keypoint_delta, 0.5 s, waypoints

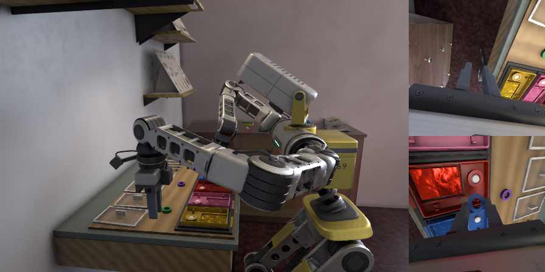R 5 405 1006, -37 93 6, -93 -37 -4, 31. L -129 337 599, 0 100 0, 15 0 99, 22. Base. Camera 479, 0 24 97, 100 2 0

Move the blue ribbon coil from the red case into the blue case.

R493497515501499485524507540 B500500500
